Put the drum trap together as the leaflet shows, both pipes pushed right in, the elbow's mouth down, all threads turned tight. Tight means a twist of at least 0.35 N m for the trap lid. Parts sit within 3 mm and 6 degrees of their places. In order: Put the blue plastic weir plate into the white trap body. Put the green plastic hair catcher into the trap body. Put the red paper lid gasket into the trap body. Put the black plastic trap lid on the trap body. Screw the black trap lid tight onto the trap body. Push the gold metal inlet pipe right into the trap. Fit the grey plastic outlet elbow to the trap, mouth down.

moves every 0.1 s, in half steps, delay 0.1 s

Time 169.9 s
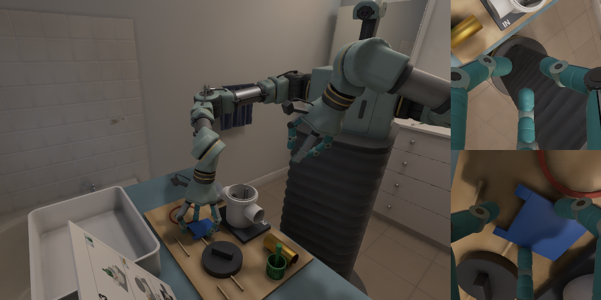C523 R481621391486598490579517559064t500462646i536520647m464520647e485549466 L545559387474591534445457572034t500525647i522488646m478488646e624528346

R502482502500502500500
R502462502498504498500i492500499m508500499
R502438502492512493500
R502422502487520485500i491498498m509498498
R502406504478536474500 L496496502
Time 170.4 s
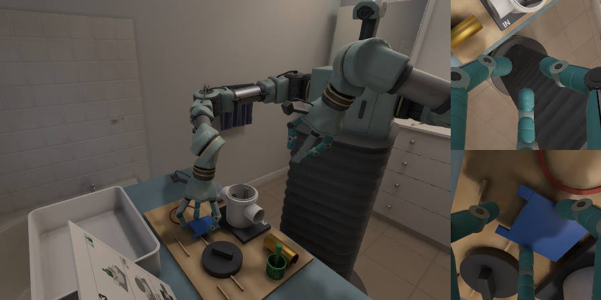C523 R481616391487599488581517556064t500462646i536521648m464521648e484546468 L545559387474591534445457572034t500525647i522488646m478488646e624528346

R502396506471552460500m510498498 L488498503
R503386508466566447500i490497497m510497497 L478498504
R507380511465576435500i489497497 L471500506
R519388513467580425500m511497497 L465498507
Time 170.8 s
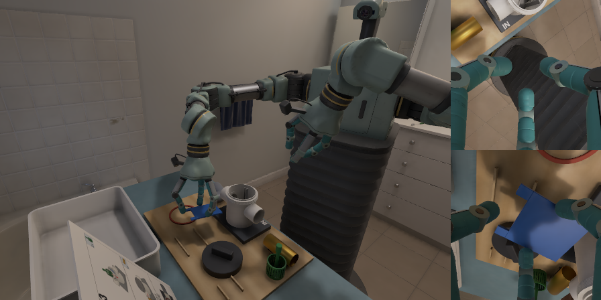C523 R481602391500597477594508534064t500462646i536521647m465521647e481544475 L544559387474590534445457572034t500525647i522488646m478488646e622528347

R535400519470578420500i488497497 L461498509
R550424526476572418500m512497497 L459498509
R562444531482566420500i487497497m513497497 L457498509
R566466531487554429500 L457498507500498500500e456506521
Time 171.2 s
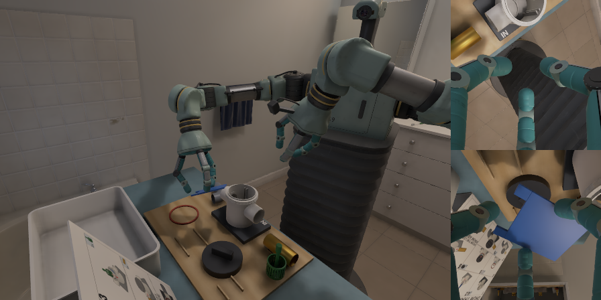C523 R487585393527584453593465490063t500462646i536519647m464519647e479550491 L537559389475591534445458572034t500525647i522488646m478488646e615527350

R564480527493542439500i486498497m514498497 L457500507e454504523
R566490527494534443500m515498497 L459500507
R572496527496532442500i485498497 L459500507
R580500532497534436500m516497497 L464498505
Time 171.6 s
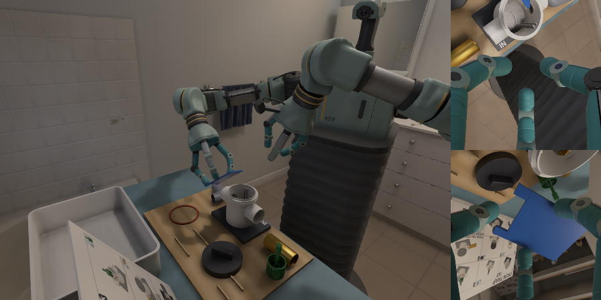C523 R497582397540570441572436473063t500462646i536519647m464519647e481558501 L529559390475591534445458572034t500525647i522488646m478488646e609527353

R586500535499534430500i484498496 L467498506
R576500534501528436500m517497497 L476498504
R562498527500522448500i483498496 L482498505
R539498517500512468500i482498496m518497496 L490498503
